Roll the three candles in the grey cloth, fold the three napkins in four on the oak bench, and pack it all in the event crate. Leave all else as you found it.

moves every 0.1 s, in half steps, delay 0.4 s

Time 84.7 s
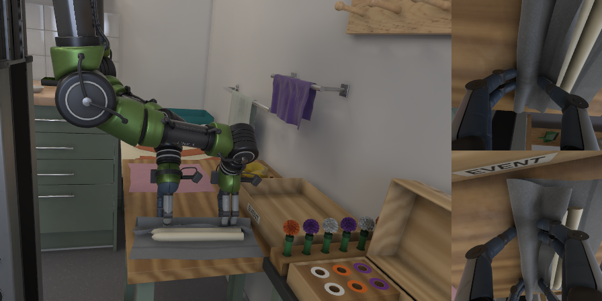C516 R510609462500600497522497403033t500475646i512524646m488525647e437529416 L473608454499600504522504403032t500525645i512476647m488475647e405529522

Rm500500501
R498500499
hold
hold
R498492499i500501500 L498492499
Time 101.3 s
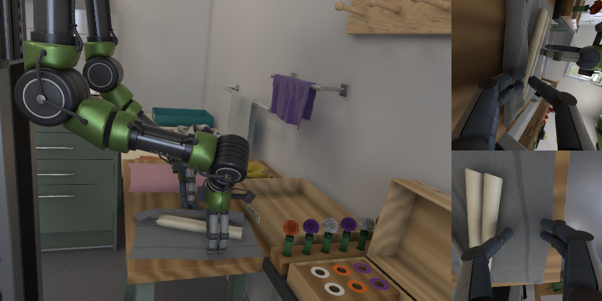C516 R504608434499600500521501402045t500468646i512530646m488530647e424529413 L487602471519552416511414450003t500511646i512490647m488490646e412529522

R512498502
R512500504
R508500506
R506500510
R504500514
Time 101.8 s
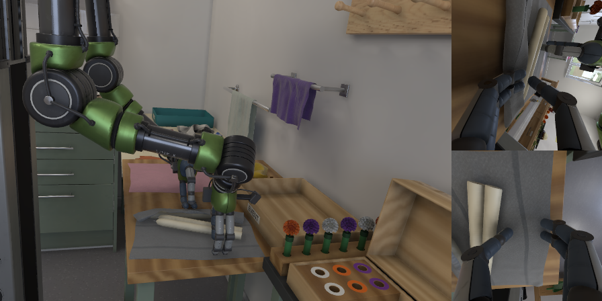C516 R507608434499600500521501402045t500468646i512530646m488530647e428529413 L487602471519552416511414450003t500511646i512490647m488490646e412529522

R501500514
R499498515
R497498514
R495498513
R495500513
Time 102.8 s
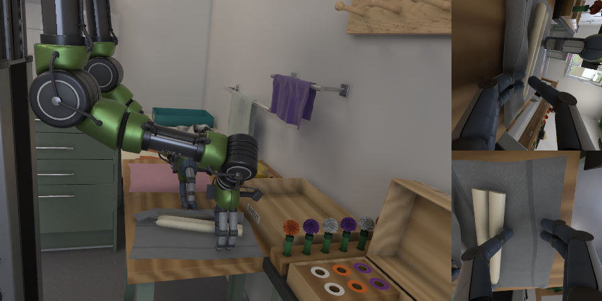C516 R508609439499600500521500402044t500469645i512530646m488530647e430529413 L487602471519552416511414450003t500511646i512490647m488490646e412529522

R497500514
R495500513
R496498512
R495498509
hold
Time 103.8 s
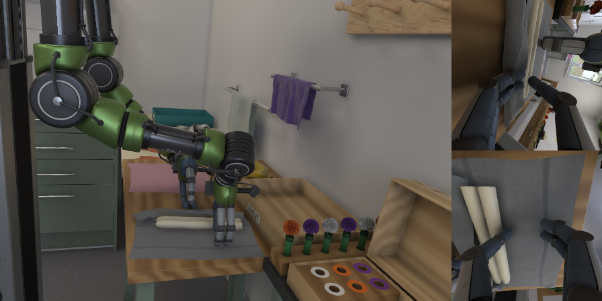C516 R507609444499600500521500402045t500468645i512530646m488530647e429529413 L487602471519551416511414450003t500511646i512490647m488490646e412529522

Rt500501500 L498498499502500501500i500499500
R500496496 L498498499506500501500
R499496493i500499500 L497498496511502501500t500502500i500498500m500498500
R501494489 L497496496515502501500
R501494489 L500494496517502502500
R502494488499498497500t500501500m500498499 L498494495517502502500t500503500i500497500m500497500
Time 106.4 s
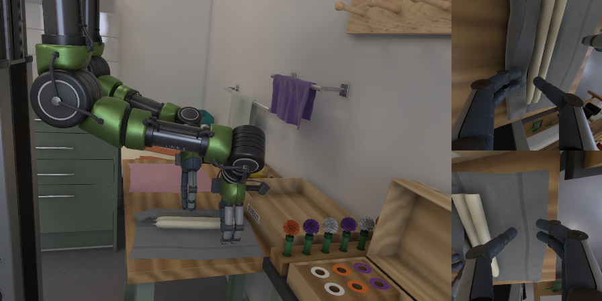C516 R511603435500600501522501403030t500476645i512523646m488523646e431529413 L487602467507594468518467407020t500520646i512482647m488482647e400529523

R506488497510500503500t500499501i500501501m500500501 L500504496535500507500i500501500m500501500
R506488497511500501500t500504499i500497499m500497499 L500502496533500506500t500499500
R504490497508500502500t500499501i500501501m500501501 L499502497528500506500t500499500m500502500
R503492499506500501500t500499501i500500501 L498502499520500504500t500499500
L497500501514500503500
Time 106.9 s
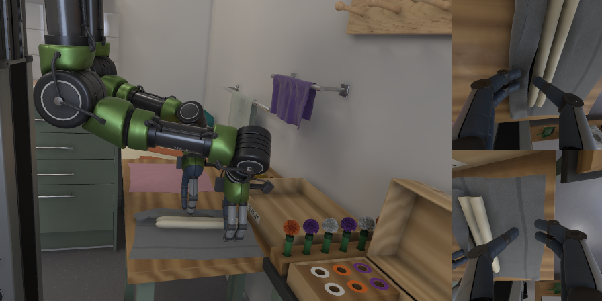C516 R513600434499600507522507403024t500479644i512521646m488520646e433529413 L487603466501600493519493402020t500519646i512482647m488481647e406529521

hold
R499498502
hold
hold
hold
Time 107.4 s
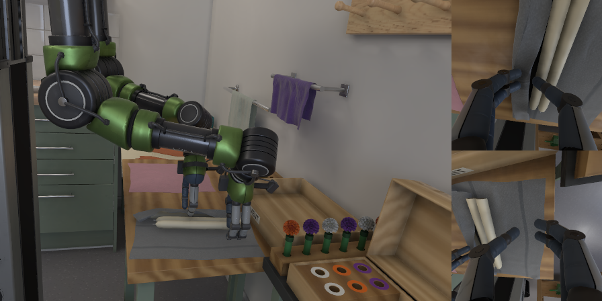C516 R514599433497599513522513403024t500479645i512520647m488520647e435529413 L487604466497599513519513403018t500518646i512483647m488483647e412529518

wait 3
L498500504t500498499i500502499m500501500
L497502505t500494498i500505498m500504499
L496502507t500498500i500502500m500501500
Lt500495499i500504499m500504499
L497500505t500499501i500501501m500502501
L497500505t500498500i500501500m500502500
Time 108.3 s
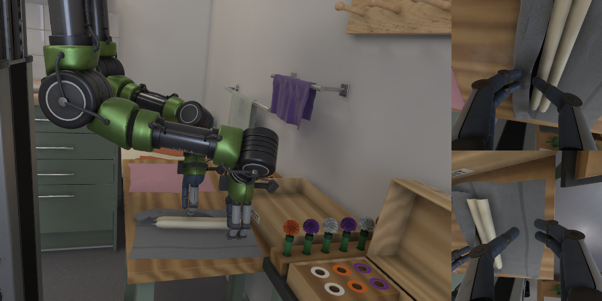C516 R514599434497599513522513403024t500479646i512520647m488520647e435529413 L487604467497599514519514403016t500517645i512484647m488484646e412529518

L496500507t500494497i500505498m500505498
L496498507t500496500i500505500m500505500
L497498505i500503501
L498498504i500502501
Lt500497501i500504500m500504500
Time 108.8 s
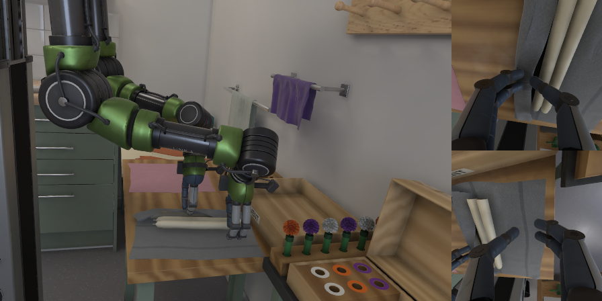C516 R514599434497599513522513403024t500479646i512520647m488520647e435529413 L487604468497599514519514403008t500513645i512487646m488487646e411529518

Li500505500m500505500
Lt500496500i500505500m500505500
Lt500495500i500505500m500505500
Lt500495500i500506500m500506500
Lt500496498i500503498m500504498
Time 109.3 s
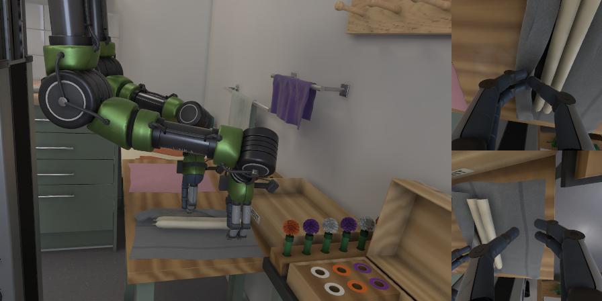C516 R514599434497599513522513403024t500479646i512520647m488520647e435529413 L487604469497599514519514403000t500508645i512493646m488493647e411529518

Lt500489494i500510495m500510495
Lt500482490i500515492m500515492
Lt500480489i500517492m500517492
Lt500481490
Lm500516493
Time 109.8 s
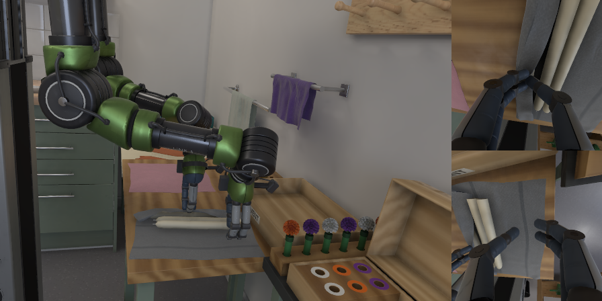C516 R514599434497599513522513403024t500479646i512520647m488520647e435529413 L487604468497599514519514403000t500506646i512495648m488495648e411529518

hold
hold
hold
L497500501
L497496501
L498492499
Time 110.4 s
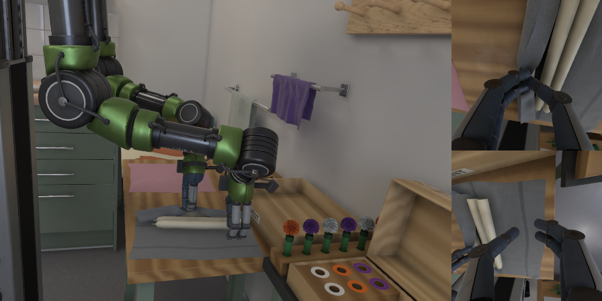C516 R514599434497599513522513403024t500479646i512520647m488520647e435529413 L487604468497599514519514403000t500505645i512497647m488497647e411529518

L498488499i500515493
L499486497
L499486497
L500486496
L501486494
L499488493
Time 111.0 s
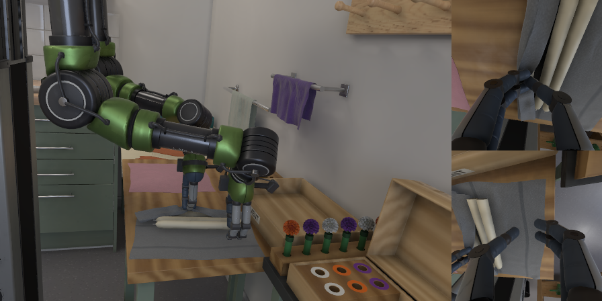C516 R514599434497599513522513403024t500479646i512520647m488520647e435529413 L487603468497599514519514403000t500504645i512497647m488499646e410529518

L498492495
L499494497
L499496497
hold
hold
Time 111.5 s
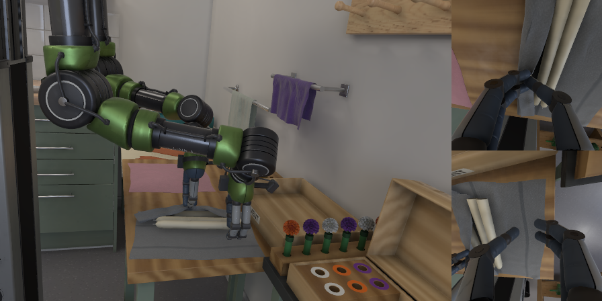C516 R514599434497599513522513403024t500479646i512520647m488520647e435529413 L487600467497599514519514403000t500504645i512497647m488499646e411529518

hold
L497496501
L498494499
L499492497
L500490496
L499488493
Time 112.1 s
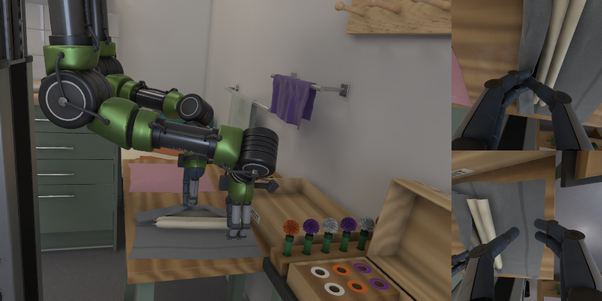C516 R514599434497599513522513403024t500479646i512520647m488520647e435529413 L487599467497599514519514403000t500504645i512497647m488499646e411529518

L499486493
L500486491
L501488489
L501490489
L499492488
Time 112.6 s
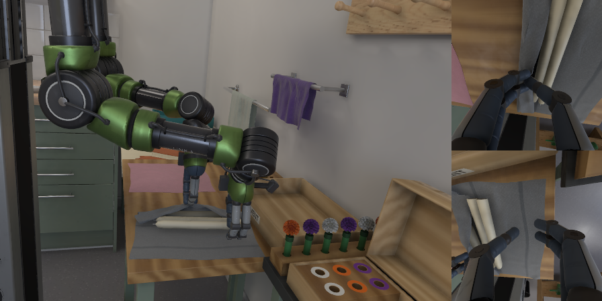C516 R514599434497599513522513403024t500479646i512520647m488520647e435529413 L487598466497599514519514403000t500504645i512497647m488499646e411529518

L500492487
L501492485
L503494486
L502496488
L500496491
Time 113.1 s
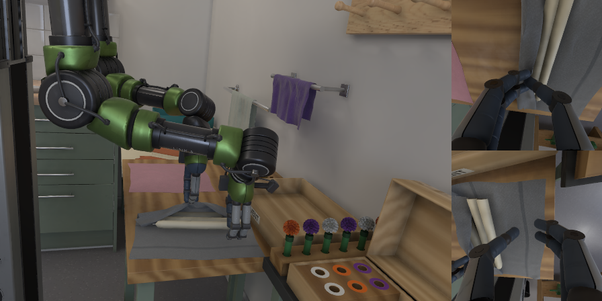C516 R514599434497599513522513403024t500479646i512520647m488520647e435529413 L488595463497599514519514403000t500504645i512497647m488499646e412529517

L499498493
hold
hold
hold
R497498501502500501500 L498496499
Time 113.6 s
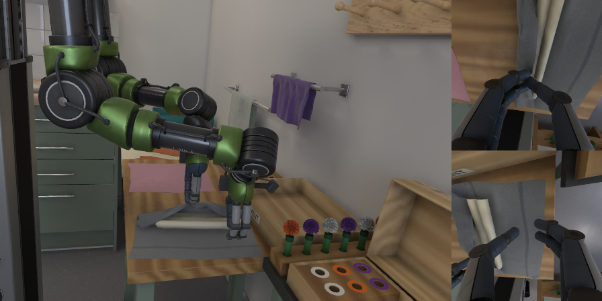C516 R514599434497599513522513403024t500479646i512520647m488520647e435529413 L489594460497599514519514403000t500504645i512497647m488499646e414528516

R498498499i500499500m500499500 L499494497
R499498497504500500500 L498492495
R500498496506500501500t500501500 L498490495
R499498493506500501500 L498488492
R500498491508500502500i500499500m500499500 L498486490
R501498489508500502500 L499488488
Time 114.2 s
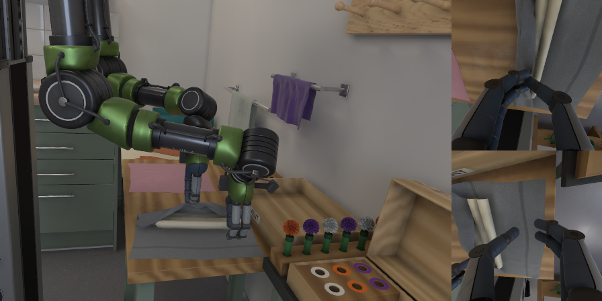C516 R514599434497599514522514403024t500479646i512520647m488520647e435529413 L489594460497599514519514403000t500504645i512497647m488499646e415528515

R501496489508500502500t500501500 L499490488
R500496491508500502500 L500492487
R500498491506500501500i500499500m500499500 L499494486
R500498491506500501500 L499494486
R500498491508500502500t500501500 L499496486
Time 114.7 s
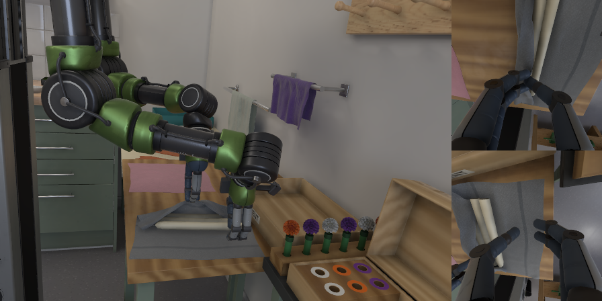C516 R515598432496598519522519404022t500480646i512519647m488519647e436529413 L489592458497599514519514403000t500504645i512497647m488499646e415528515

R500496491508500502500m500499500 L500496487
R500496491508500502500 L501496485
R500496491506500501500 L501496485
R499498493506500501500i500499500 L500496487
R498498495 L498498490
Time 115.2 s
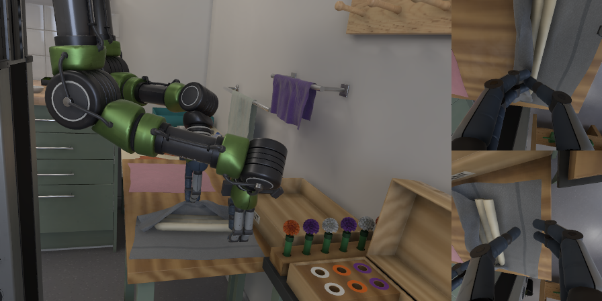C516 R515598430495597525521525406020t500481646i512518647m488518647e438528412 L489591455497599514519514403000t500504645i512497647m488499646e417528513

R499498497504500502500 L499500493
R499498497
hold
L497498501
hold
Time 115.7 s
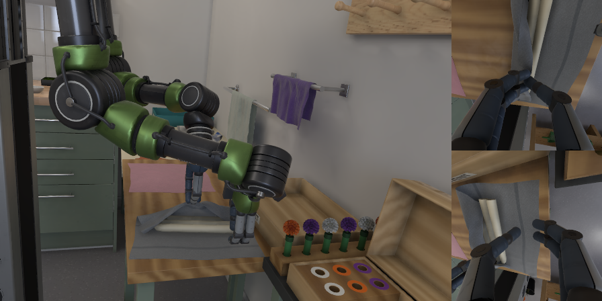C516 R515598428494595530521530407019t500482646i512517647m488517647e440528411 L490590451497599514519514403000t500504645i512497647m488499646e418528512

hold
hold
hold
hold
L496498503
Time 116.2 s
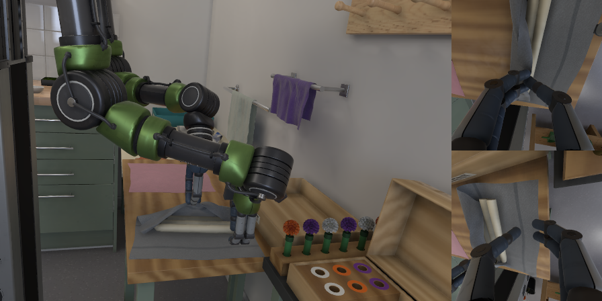C516 R515598428493595531521531407018t500482646i512517647m488517647e441528411 L490590451497599514519514403000t500504645i512497647m488499646e419527512

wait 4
R497500505503502499500
R497500510504504500500
R497500514506504501500
R496500516506504501500
R496500516506504501500
R497500514507506499500
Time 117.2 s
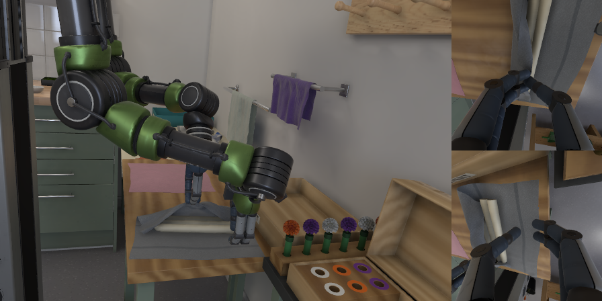C516 R515598428493595531520532407018t500482646i512517647m488517647e441528411 L489590451497599514519514403000t500504645i512497647m488499646e418528512

R497500514507506499500
R497500514506506501500
R497500514506504501500t500501500m500499500
R497500514504504500500
R497500514504504500500
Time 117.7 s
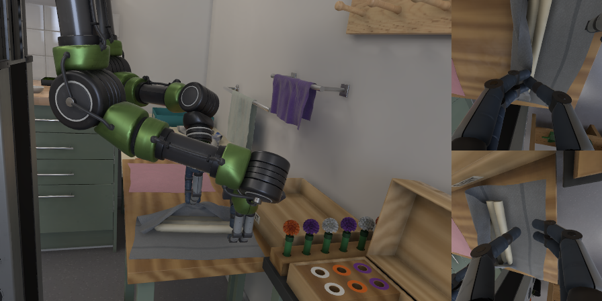C516 R515598431494593536517537408018t500482646i512517647m488517647e440528411 L489590451497599514519514403000t500504645i512497647m488499646e418528512

R496500516506504501500
R496500516506504501500
R497500514506504501500
R497500514507504499500
R497500514
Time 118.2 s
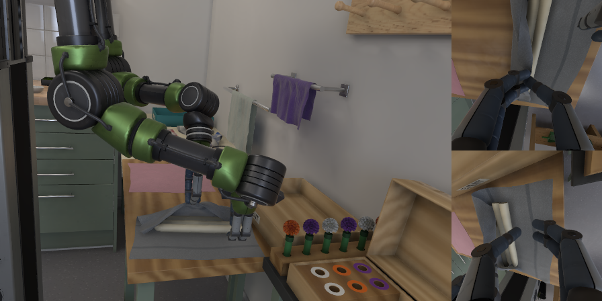C516 R515598434494591540513541410017t500483645i512517647m488517647e440528412 L489590451497599514519514403000t500504645i512497647m488499646e418528512

R497500514504504500500
R497500514504504500500
R497500514506504501500
R497500514506502501500
R499498515507502499500
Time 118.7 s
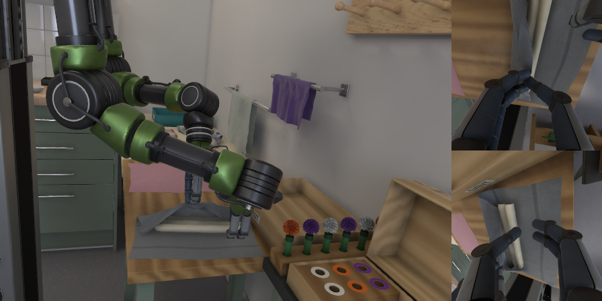C516 R515599437495589545511545411017t500483645i512517647m488516647e439528412 L489590451497599514519514403000t500504645i512497647m488499646e418528512

R499498515
R497500514504504500500
R497500514504504500500
R497500514506502501500
R497498514507502499500
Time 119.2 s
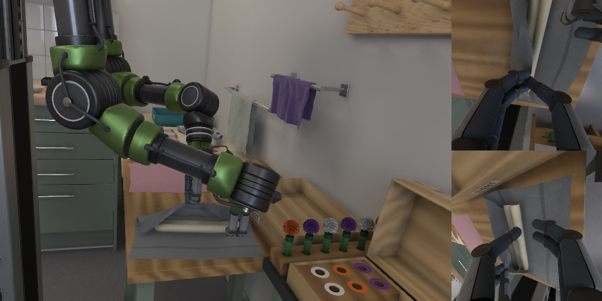C516 R515599440496587549508549413017t500483645i512517647m488516647e439528412 L489590451497599514519514403000t500504645i512497647m488499646e418528512

R499498515507502499500
R499498515
R499500515504502500500
R497500514506502501500
R497500514506502501500
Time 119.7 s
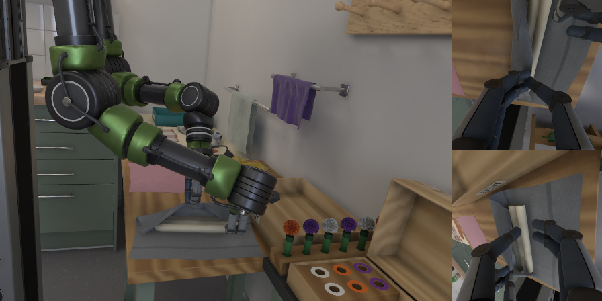C516 R514599443497585552507553415017t500483645i512517647m488516647e438528412 L489590451497599514519514403000t500504645i512497647m488499646e418528512

R497498514506502501500
R497498514504502500500
R497500514504502500500
R497500514505502498500
R499500515
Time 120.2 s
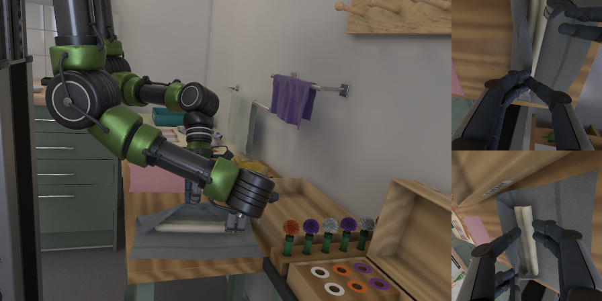C516 R514599447497583556505556417017t500483645i512517647m488516647e438528412 L489590451497599514519514403000t500504645i512497647m488499646e418528512

R499500515504502500500
R499498515504502500500
R497498514
R497500514
R496500516
